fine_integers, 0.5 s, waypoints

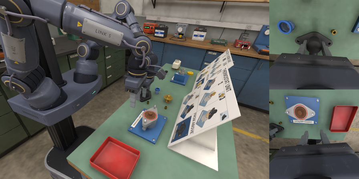R 511 -91 173, 0 0 -100, 0 -100 0, 40. L 488 195 27, 0 0 -100, -14 -99 0, 47. Camera 642 -484 493, -27 80 -54, 93 36 6
51140,-9071,17302,31384,3,5,4042,48767,19462,2744,-31329,2269,19,4731

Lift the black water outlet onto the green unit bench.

51138,-9213,17313,31390,-2,5,4042,48726,19296,2765,-31318,2270,21,6631
